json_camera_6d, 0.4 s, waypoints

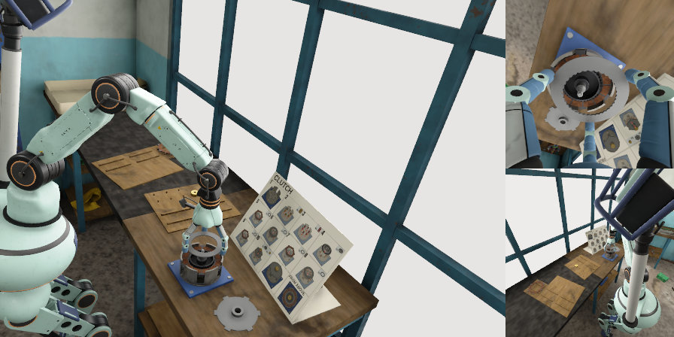R -153 234 1220, -16 86 48, 81 -17 56, 116, tips 0 -66 147, 57 32 148, -57 33 148. Base. Camera 922, 15 -87 -48
{"arm": {"position": [-0.153, 0.234, 1.220], "rotation": [-0.568, -0.479, 0.670, 0.808, -0.167, 0.565], "gripper": 0.116, "thumb": [0.000, -0.066, 0.147], "index": [0.057, 0.032, 0.148], "middle": [-0.057, 0.033, 0.148]}, "base": [0.000, 0.000, 0.000]}

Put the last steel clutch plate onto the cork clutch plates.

{"arm": {"position": [-0.157, 0.258, 1.213], "rotation": [-0.568, -0.475, 0.673, 0.808, -0.164, 0.566], "gripper": 0.101, "thumb": [0.000, -0.060, 0.148], "index": [0.049, 0.029, 0.149], "middle": [-0.050, 0.028, 0.149]}, "base": [0.000, 0.000, 0.000]}
